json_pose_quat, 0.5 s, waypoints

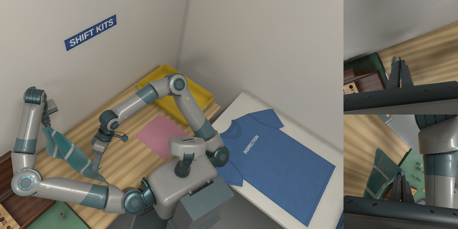R 281 324 1101, -23 45 -87, -67 58 47, 3. L 606 441 1102, 18 2 -98, 11 -99 0, 5. Base. Camera -284 413 2253, 46 -39 -80, -52 -85 11
{"right": {"position": [0.281, 0.324, 1.101], "rotation": [0.017, 0.381, -0.888, -0.258], "gripper": 0.003}, "left": {"position": [0.606, 0.441, 1.102], "rotation": [0.004, -0.994, -0.057, -0.088], "gripper": 0.005}, "base": [0.000, 0.000, 0.000]}

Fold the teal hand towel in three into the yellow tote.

{"right": {"rotation": [0.017, 0.380, -0.888, -0.259], "gripper": 0.000}, "left": {"position": [0.606, 0.442, 1.102], "rotation": [0.006, -0.994, -0.057, -0.088], "gripper": 0.000}}
